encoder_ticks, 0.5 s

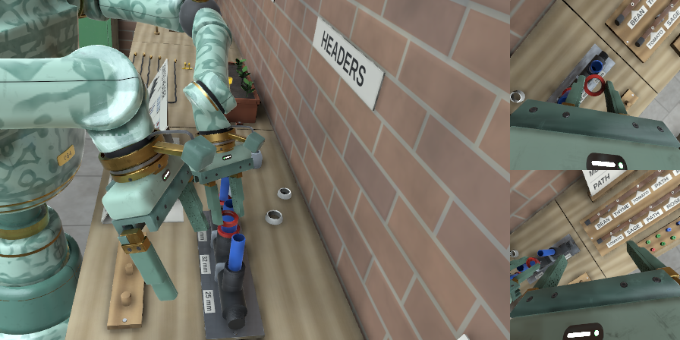R joints 123 62 -118 110 -120 79 27, 518 -326 305, 43 -1 -90, 0 -100 1, 110. L joints 95 1 -103 76 -120 68 22, 526 -100 194, 30 -27 -91, -64 -76 1, 37. Torso joints 399. Base. Camera 630 -683 672, -10 84 -54, 97 19 12
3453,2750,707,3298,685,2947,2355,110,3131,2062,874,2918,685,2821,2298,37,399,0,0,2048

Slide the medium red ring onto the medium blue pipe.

3453,2750,707,3297,685,2947,2354,110,3065,1974,871,2726,714,2785,2211,27,399,0,0,2048
